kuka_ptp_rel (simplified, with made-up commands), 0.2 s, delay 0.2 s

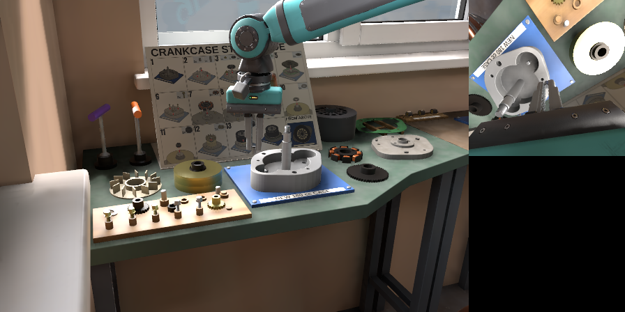R joints 16 8 103 1 69 73, 696 -178 85, 0 1 -100, 100 1 0, 9. Base. Camera 611 690 396, 14 -92 -36, -99 -14 -1

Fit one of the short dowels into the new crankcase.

PTP_REL {A1 0.16, A2 -0.02, A3 0.12, A4 -0.11, A5 -0.22, A6 -0.61}
GRIP(0.4)
